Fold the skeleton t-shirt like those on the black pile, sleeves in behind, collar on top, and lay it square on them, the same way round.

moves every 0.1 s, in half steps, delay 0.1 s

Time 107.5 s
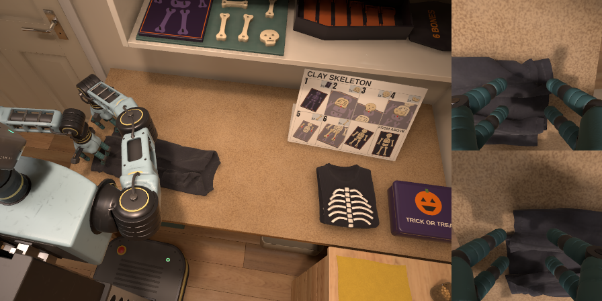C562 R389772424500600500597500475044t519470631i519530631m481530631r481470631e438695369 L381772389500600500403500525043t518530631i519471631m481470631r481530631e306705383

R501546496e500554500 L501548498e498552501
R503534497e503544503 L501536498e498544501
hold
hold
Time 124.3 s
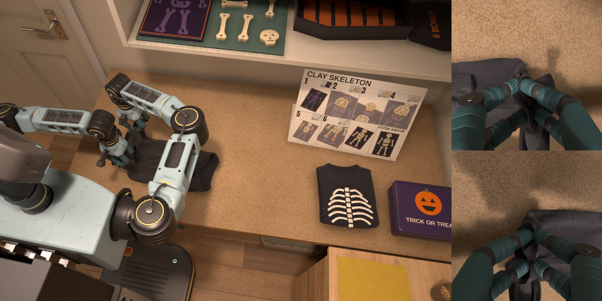C562 R419761416499600500597501475000t519499630i519514630m481512627r481496625e479692368 L410761381499600500404500530000t518499629i519487631m481497626r481515628e336712387

B500447500
B500454500
B500465501
B500480500
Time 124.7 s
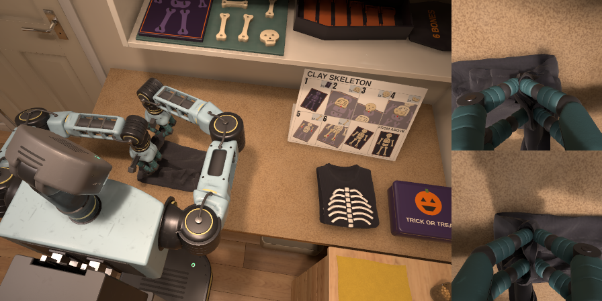C562 R443761411499600500597501475000t519499630i519514630m481512627r481496625e501692364 L434761377499600500404499530000t518499629i519487631m481497626r481515628e358712383

hold
hold
hold
hold
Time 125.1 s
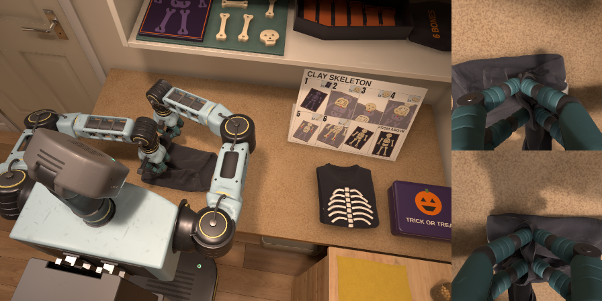C562 R447761410499600500597501475000t519499630i519514630m481512627r481496625e505692363 L438761376499600500404499530000t518499629i519487631m481497626r481515628e362712382

hold
hold
hold
hold
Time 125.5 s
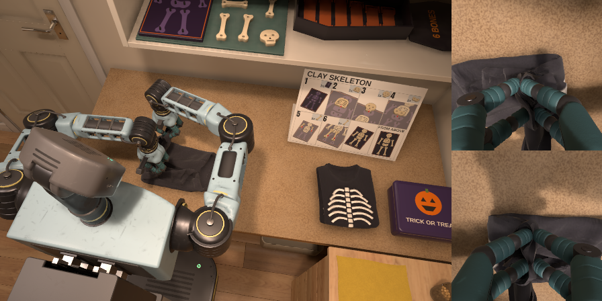C562 R447761410499600500597501475000t519499630i519514630m481512627r481496625e506692363 L438761376499600500404499530000t518499629i519487631m481497626r481515628e363712382

hold
hold
hold
hold
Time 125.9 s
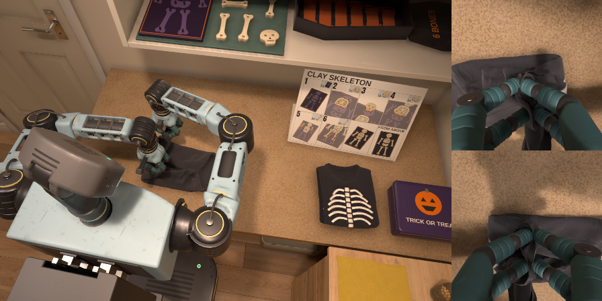C562 R447761410499600500597501475000t519499630i519514630m481512627r481496625e506692363 L438761376499600500404499530000t518499629i519487631m481497626r481515628e363712382

hold
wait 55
R507500496 L507500496500504500500
R517504492501502502500 L517504492500506500500
R528508489503502505500 L526508489501510502500
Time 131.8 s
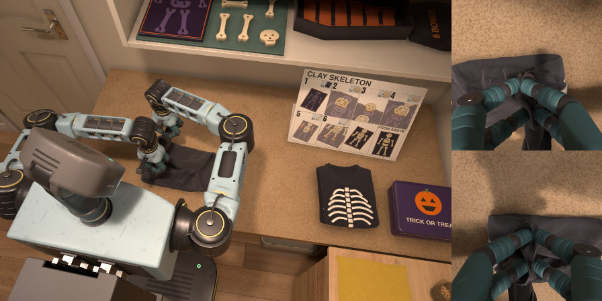C562 R447761410499600500597501475000t519499630i519514630m481512627r481496625e506692363 L438761376499600500405499530000t518499629i519487631m481497626r481515628e363712382

R535512487502502509500 L533512486501510504500
R542516485503502511500 L540516484501512504500
R546520484502502515500 L546522484502514507500
R553528482503502518500 L551528481502516509500
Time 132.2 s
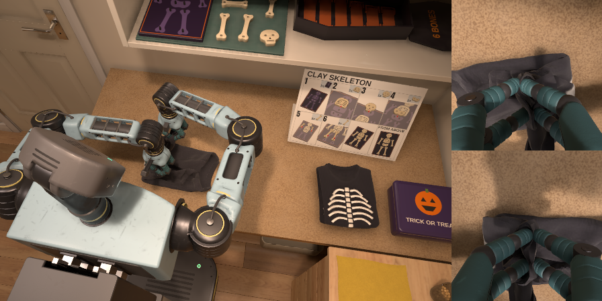C562 R452763409495600501596505474000t519499630i519514630m481512627r481496625e513693360 L443763374497600500406497535000t518499629i519487631m481497626r481515628e369712382

R555534480502504521500 L554534480502516509500
R558542479504504524500 L555540480501516511500
R557546481503504526500 L555546480501514511500
R553546482504502524500 L551546481501514511500
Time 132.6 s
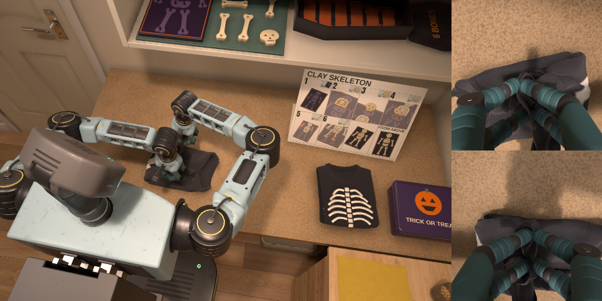C562 R460768406484599503595516473000t519499630i519514630m481512627r481496625e525696354 L451768371492600501410492543000t518499629i519487631m481497626r481515628e380714381

R547544482504502524500 L544542483502512509500
R540538484505502520500 L535538485502510507500
R533534486503502518500 L529534487500508506500
R526528491502502515500 L522528489501506504500
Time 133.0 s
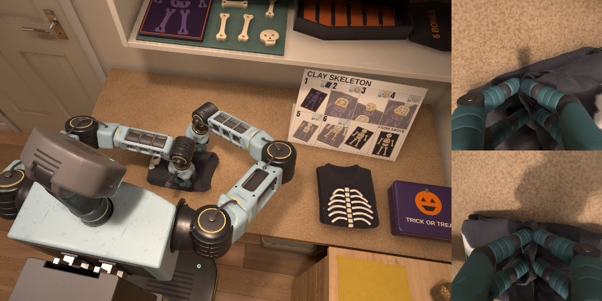C562 R468776403471595506591530472000t519499630i519514630m481512627r481496626e534701346 L459776369486599503414486549000t518499629i519487631m481497626r481515628e391716378

R519522493501502513500 L517522492501506504500
R512514495502502507500 L510514494
hold
hold
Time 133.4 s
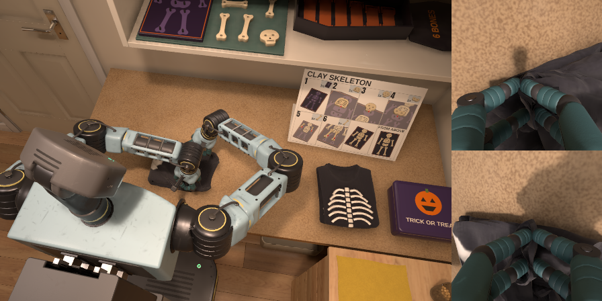C562 R472780402464593507589537471000t519499630i519514630m481512627r481496626e537704342 L462780368483598503416484552000t518499629i519487631m481497626r481515628e396717376

hold
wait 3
R496498499
hold
hold
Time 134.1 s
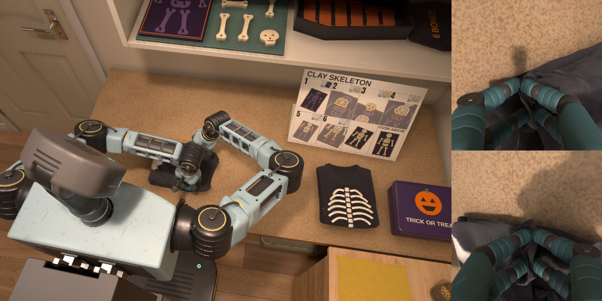C562 R472780402464593508588537471000t519499630i519514630m481512627r481496626e538704341 L463780367483598504416484552000t518499629i519487631m481497626r481515628e397717376

R496498499
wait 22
R498498499499500502500t500525482i500462474m500471482r500526482 Lt500476483i500542469m500525481r500470482
Rt500510492i500476487m500483492r500512493 Lt500491493i500527484m500512493r500481492
Rt500487500i500499499m500503502r500490503 Lt500515500i500501497m500489503r500501501
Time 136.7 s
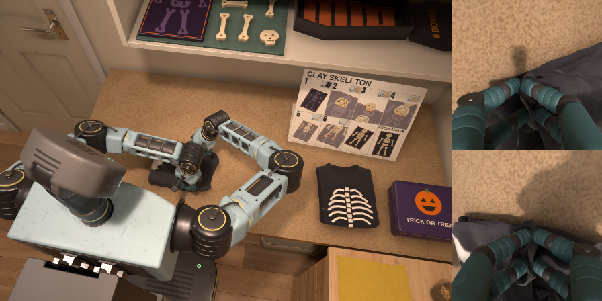C562 R472780402463593508588537472000t519499630i519514630m481512627r481496626e537704342 L463780367483598504416484552000t518499629i519488631m481497626r481515628e397717376

R499498498t500480501i500512501m500514503r500479505 L496498499t500525502i500487500m500477506r500511503
R499494498t500475502i500516502m500516504r500476505 L496496499t500526502i500484500m500475505r500513503
R501492498t500483501r500483503 L496494499t500517501m500482503
R502486499t500493500i500506501m500505501r500493501 L499490498t500506500i500494500m500493501r500505501
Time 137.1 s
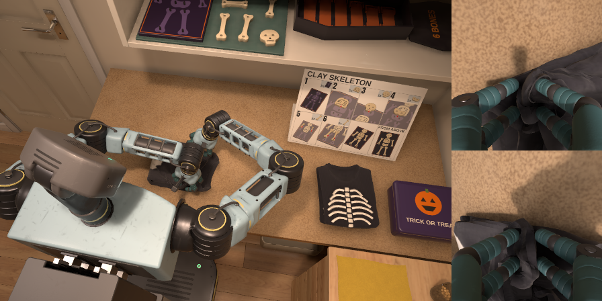C562 R472780402463592507588538471024t519480631i519520630m481521630r481480630e538704341 L463780367483598504416484552025t518521631i519480631m481480631r481522630e397717376

R505482497r500499500 L501486498501498498500t501500500m500499500
R507476496499500496500t500501500 L501478498t500499500i500501500m500502500r500498500
R507470496498500491500r500501500 L501470498499498496500t500496499i500507498m500508498r500493498
R505462497496500484500 L499462498498498493500t500493498i500511497m500512497r500488497
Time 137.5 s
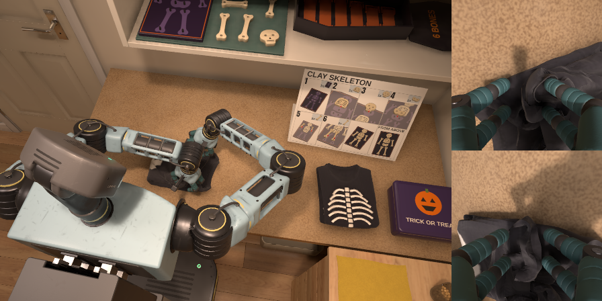C562 R473777402463593507588537471037t519473631i519526631m481526631r481473631e539703341 L463778367483599504416484552037t519527631i519474631m481473631r481526631e397716376

R501458498497500482500 L496458499498498491500t500495499i500508498m500508498r500492498
R499466498498500485500 L494468500498498491500t500503501i500495501m500495501r500506501
R497480497498500491500 L496482499r500509502
Lt500504501i500493502
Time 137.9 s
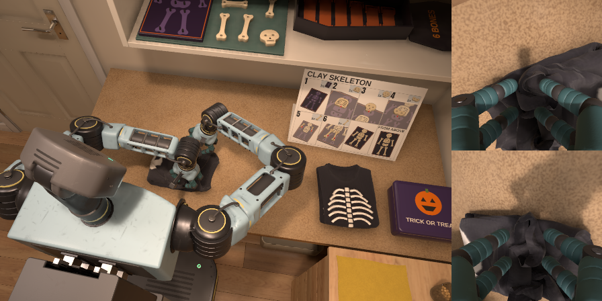C562 R474771402471595506591530471037t519474631i519526631m481526631r481474631e538699343 L463772367488599503415488551025t519522630i519481629m481481629r481518629e394715378

hold
L498498499
R498498499
hold
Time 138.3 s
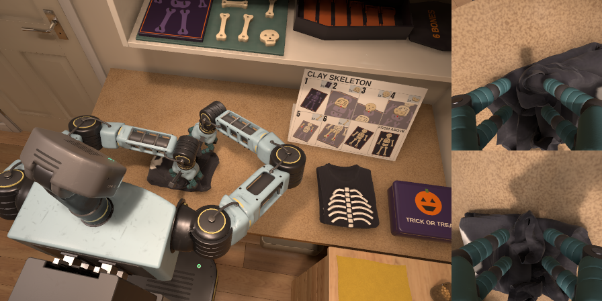C562 R474771402472596505591528470037t519474631i519526631m481526631r481474631e538699343 L463771367489599502414489551035t519526631i519474631m481475631r481526631e394714378

hold
R487492501500500494500t500489500i500511500m500511500r500489500 L490492499501496498500t500511500i500489500m500489500r500511500
R476486504499500489500 L481484503501494496500m500488500
R465482507498500485500 L471478506500492492500
R456482508496500484500t500497500 L462478508499492489500i500495500
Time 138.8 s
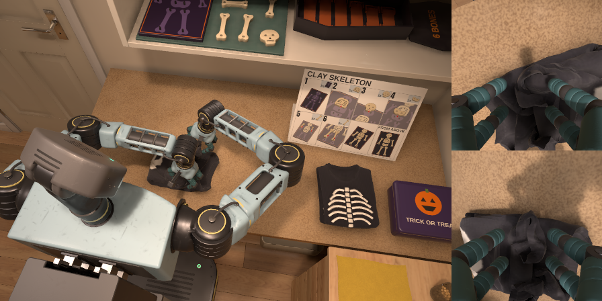C562 R473770402475597505592526470051t519466631i519533631m481533631r481467631e537698345 L462770368489599502414490549050t519534631i519468631m481468631r481533631e392714379

R447484510497500482500 L456482508497490487500m500498500
R441488510497500481500 L447488510497488487500
R430494512496498476500 L438494514497488487500
R421496513495498474500 L429498517497488487500
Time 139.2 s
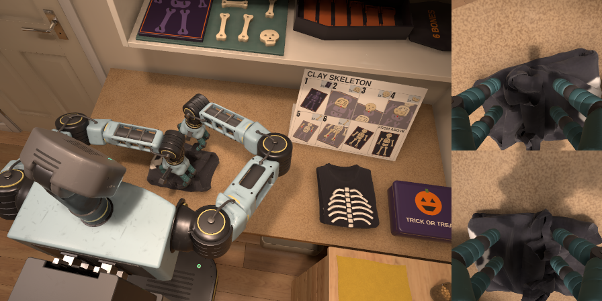C562 R465767404484599503594516470058t519463631i519537631m481537631r481463631e529696351 L456767369496600501411496545057t519537631i519463631m481463631r481536631e382714381

R417500516495498474500 L422500520496486486500
R417500516495498474500 L418502518496486486500
R423504514496498476500 L424504518497488487500
R430506512498496477500 L434508515497490487500
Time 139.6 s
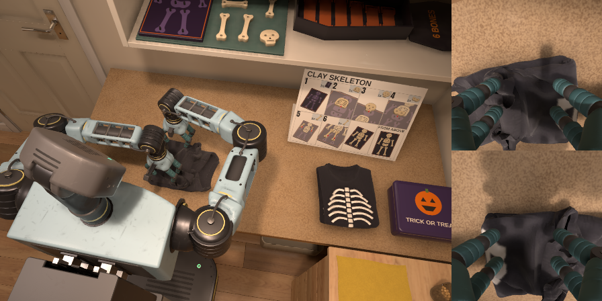C562 R453767407498600499596501471058t519463631i519537631m481537631r481463631e512696360 L444767373504600499408504538058t519537631i519463631m481463631r481536631e366715381

R442514508499496481500 L444516513497490489500
R450520507499498483500 L451522511496492491500
R459526507497498487500 L458528509498492493500
R467526505499498489500 L467528505498494493500
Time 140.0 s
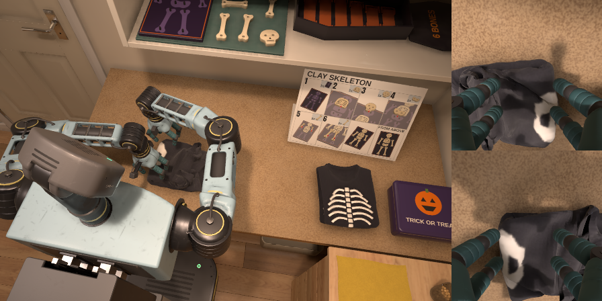C562 R443769409510599497596489473058t519463631i519537631m481537631r481463631e495696364 L434769375512599498406512532058t519537631i519463631m481463631r481536631e351715377

R479520502 L479520502
R490510499501498496500
hold
hold
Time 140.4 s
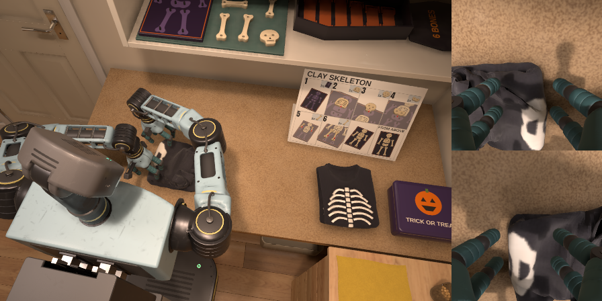C562 R438773410515599496595484474058t519463631i519537631m481537631r481463631e486699364 L429773377515599497406515530058t519537631i519463631m481463631r481536631e345716374

hold
R501498498
hold
hold
hold
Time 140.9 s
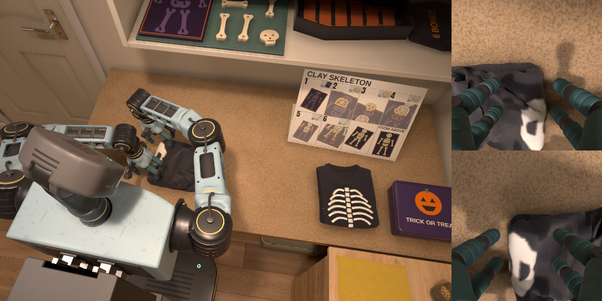C562 R438773410516599497595484474058t519463631i519537631m481537631r481463631e486699363 L429773376515599497406515530058t519537631i519463631m481463631r481536631e345716374

R505500497 L505500497
hold
hold
hold
hold
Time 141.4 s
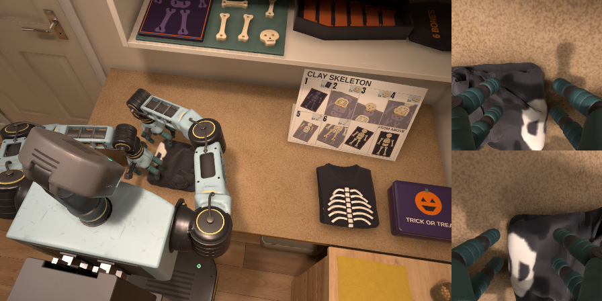C562 R439773410516599497595484474058t519463631i519537631m481537631r481463631e486699364 L430773376515599497406515530058t519537631i519463631m481463631r481536631e346716374

R501504498t500505500i500495500m500495500r500505500 L502504499500498500500t500495500i500505500m500505500r500495500
R501510498 L502512501
R501520498t500505500i500495500m500495500r500505500 L501520502500496500500t500495500i500505500m500505500r500495500
R501524498i500496500m500496500r500504500 L501524502500496500500i500504500m500504500r500496500
R498528499t500511498i500484497m500484497r500516497 L501528502500494500500t500490498i500516497m500516497r500485497
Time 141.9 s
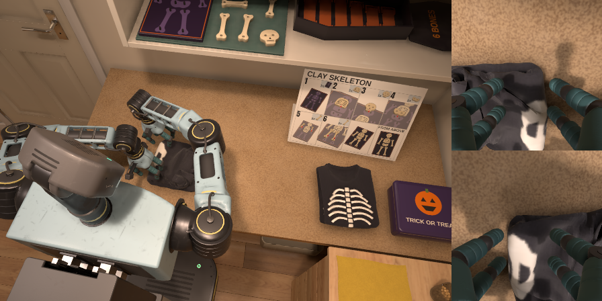C562 R439776410516599496595484474048t519468631i519532631m481532631r481468631e485700363 L430776377515599497405515528048t519532631i519468631m481468631r481532631e346717374

R498530499t500504499i500494499m500494499r500506499 L501530504500494500500t500496499i500506499m500506499r500494499
R499530498t500499500i500501500m500501500r500498500 L501532504500494500500t500501500i500499500m500499500r500502500
R501530498501502502500 L501530502499494498500t500504501
R501526498t500497501i500505501m500505501r500495501 L501526502t500503501i500495501m500495501r500505501
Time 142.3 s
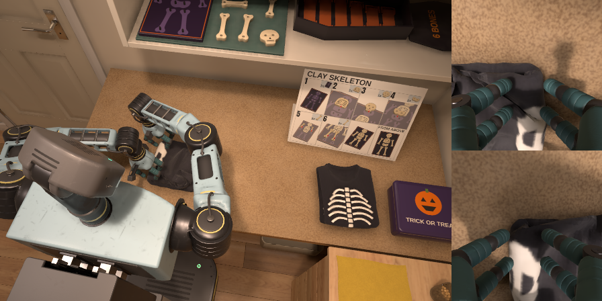C562 R438780410516599496595484474036t519473630i519525630m481525630r481475630e483702362 L430780378515599497405515526036t519527630i519475630m481475630r481525630e346718373

R501522498 L501522502500496500500
hold
R501506498
hold
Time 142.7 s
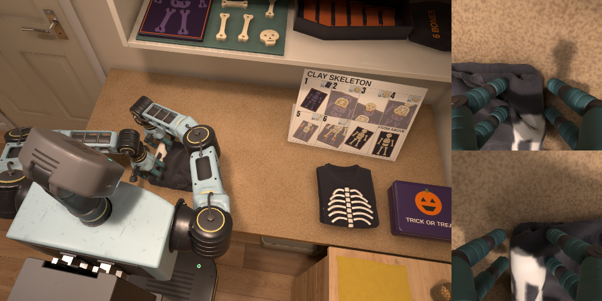C562 R438784410515599497595485473044t519470631i519530631m481530631r481470631e482704362 L430784378515599497404516523044t519530631i519470631m481470631r481530631e346720372

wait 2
L501500498
R502500499 L502502499
R502502499 L502504499
R503504497 L503506497
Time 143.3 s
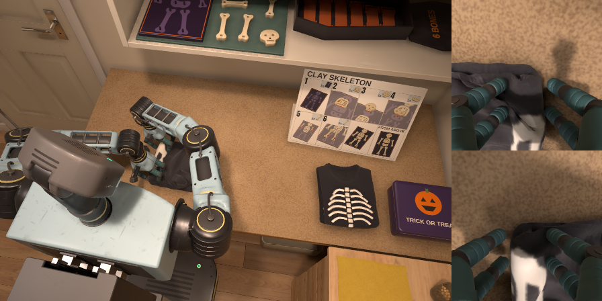C562 R438784411515599497595485473044t519470631i519530631m481530631r481470631e481705362 L430784378515599497404516523044t519530631i519470631m481470631r481530631e347720372

R503506497 L503506497
R503506497 L503506497
R503506497 L502506499
R502506499 L502506499
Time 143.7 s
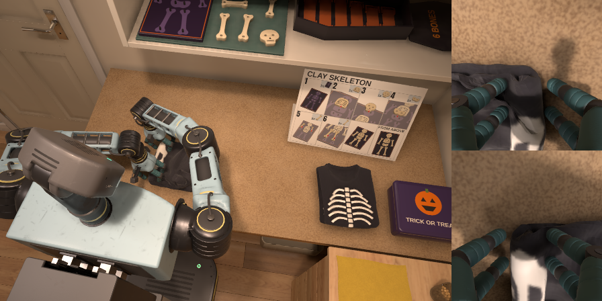C562 R438785410515599497595485473044t519470631i519530631m481530631r481470631e481705361 L430785378515599497404515523044t519530631i519470631m481470631r481530631e347720372

R502506499 L502506499
R502506499 L502508499
R503506497 L503508497
R503506497
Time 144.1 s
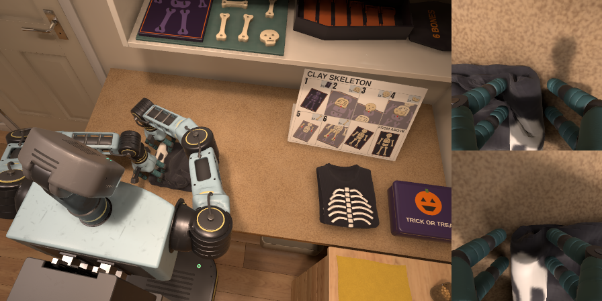C562 R438787411515599497595485473044t519470631i519530631m481530631r481470631e481706361 L430787378515599497404516523044t519530631i519470631m481470631r481530631e347721372

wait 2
Li500499500
Rm500501500 L501504498m500499500
Rt500503500i500497500m500497500r500503500 Lt500497500i500503500m500502500r500497500
Rt500505500i500495500m500495500r500504500 Lt500495500i500505500m500504500r500495500
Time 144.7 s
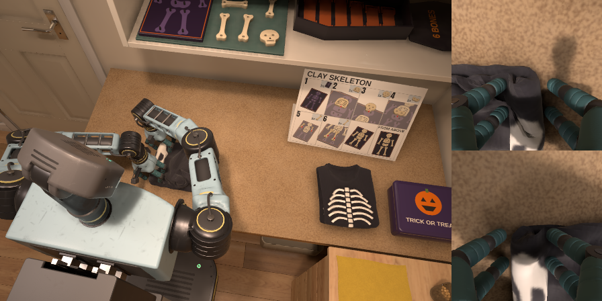C562 R438787411514599497595485473043t519470631i519530631m481530631r481471631e481706361 L430787378515599497404516523044t519530631i519470631m481470631r481530631e347721372

hold
R503502497t500505500i500495500m500495500r500504500 Lt500495500i500505500m500504500r500495500
Rt500505500i500495500m500495500 Lt500495500i500505500m500504500r500495500
Rt500505500i500495500m500495500 L501502498t500495500i500505500m500504500r500495500
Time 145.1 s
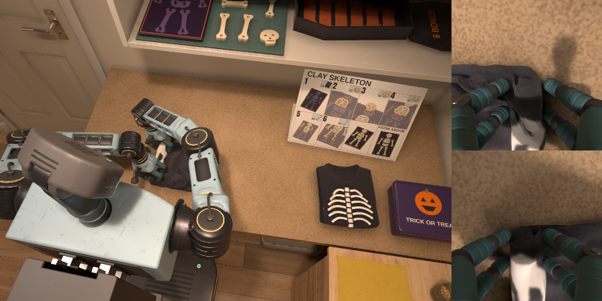C562 R438787410514599497595485473033t519476631i519525631m481526631r481471631e481706361 L431787378515599497404516523035t519526631i519475631m481472631r481524631e347721372

Rt500505500i500495500m500495500r500499500 Lt500495500i500505500m500499500r500495500
Rt500505500i500495500m500495500r500499500 Lt500495500i500505500r500495500
Rt500505500i500495500m500494500 Lt500495500i500505500r500495500
Rt500505500i500495500 L501504498t500495500i500506500r500495500
